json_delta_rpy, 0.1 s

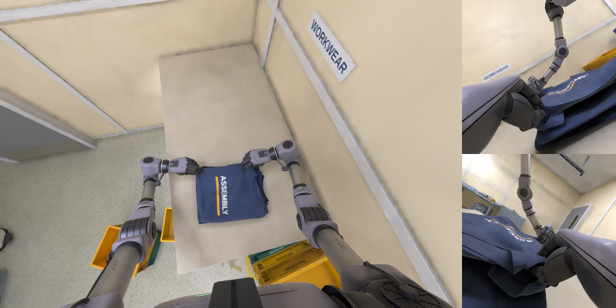R 425 -111 73, -11 52 -84, 0 85 53, 1, tips 16 42 123, 21 58 125, 5 57 125, -11 51 120, -29 52 109. L 426 144 72, -14 -68 -72, 1 73 -68, 0, tips 16 -47 121, 21 -59 126, 5 -58 126, -11 -50 122, -29 -51 109. Base. Camera 215 -6 834, 36 -4 -93, -11 -99 0

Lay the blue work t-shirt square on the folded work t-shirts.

{"right": {"position": {"x": 2.7, "y": -0.3, "z": -1.9}, "rotation": {"roll": 0.4, "pitch": -0.4, "yaw": -0.2}, "grip": 0.00}, "left": {"position": {"x": 2.8, "y": -0.1, "z": -0.8}, "rotation": {"roll": 0.4, "pitch": -0.4, "yaw": 0.2}}}
